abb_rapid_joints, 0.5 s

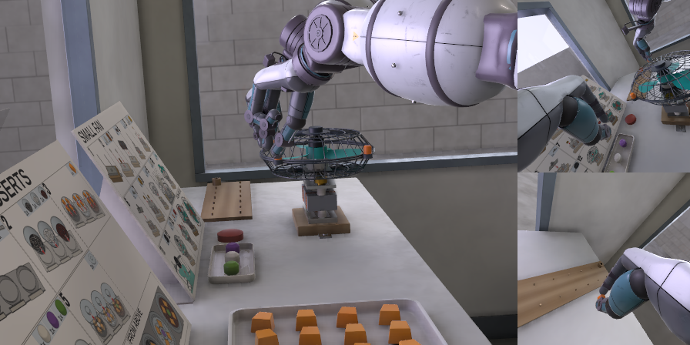R joints 150 53 -113 111 65 -92 107, 772 -311 142, 2 -1 -100, 65 -76 2, 0, tips 21 42 153, 24 72 155, 9 54 86. L joints 133 64 -90 116 89 -37 7, 744 143 206, 24 -26 -94, -62 70 -35, 0, tips 21 -44 153, 24 -72 155, 8 -54 93. Torso joints 278. Base. Camera 707 1263 386, 5 -98 -20, -100 -4 -5
T_ROB_R: MoveAbsJ [149.9,52.5,-113.0,111.0,65.3,-91.7,106.6], vmax, fine, tool0;
T_ROB_R: g_MoveTo 0.5;
T_ROB_R: Set_thumb [21.5,42.3,153.3];
T_ROB_R: Set_index [24.3,72.2,155.5];
T_ROB_R: Set_middle [8.9,54.2,86.4];
T_ROB_L: MoveAbsJ [133.2,63.8,-89.6,116.4,89.2,-37.4,7.4], vmax, fine, tool0;
T_ROB_L: g_MoveTo 0.0;
T_ROB_L: Set_thumb [21.3,-44.3,153.0];
T_ROB_L: Set_index [24.2,-71.5,155.0];
T_ROB_L: Set_middle [8.4,-54.4,92.7];
Set_torso [278.3];
Set_base [0.0,0.0,0.0];

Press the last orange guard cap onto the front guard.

T_ROB_R: MoveAbsJ [155.1,52.1,-109.6,123.8,72.4,-97.6,111.4], vmax, fine, tool0;
T_ROB_R: g_MoveTo 0.0;
T_ROB_R: Set_thumb [22.1,47.3,152.2];
T_ROB_R: Set_index [25.0,67.1,154.1];
T_ROB_R: Set_middle [8.8,54.1,86.3];
T_ROB_L: MoveAbsJ [133.2,63.8,-89.6,116.4,89.1,-37.5,7.5], vmax, fine, tool0;
Set_base [0.0,0.1,0.0];
